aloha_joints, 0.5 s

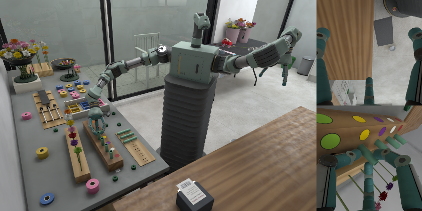R joints 57 56 -69 72 127 -44 -43, 640 -338 90, 56 55 -63, 44 45 78, 22, tips 0 -25 147, 18 7 147, -12 5 146. L joints 119 29 46 124 12 120 64, 48 502 406, 0 0 -100, 0 -100 0, 142, tips 0 82 147, 71 -41 147, -71 -41 147. Torso joints 396. Base. Camera 1363 370 858, -78 -36 -51, -44 90 4
[2.077, 0.499, 0.801, 2.168, 0.202, 2.100, 1.111, 1.00, 0.000, 0.082, 0.147, 0.071, -0.041, 0.147, -0.071, -0.041, 0.147, 0.998, 0.980, -1.209, 1.253, 2.215, -0.766, -0.754, 0.16, 0.000, -0.025, 0.147, 0.018, 0.007, 0.147, -0.012, 0.005, 0.146, 0.396, 0.000, 0.000, 0.000]

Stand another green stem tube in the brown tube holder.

[2.077, 0.500, 0.800, 2.168, 0.203, 2.100, 1.110, 1.00, 0.000, 0.082, 0.147, 0.071, -0.041, 0.147, -0.071, -0.041, 0.147, 1.023, 1.011, -1.215, 1.296, 2.203, -0.780, -0.716, 0.18, 0.000, -0.028, 0.147, 0.020, 0.009, 0.147, -0.014, 0.007, 0.146, 0.396, 0.000, 0.000, 0.000]
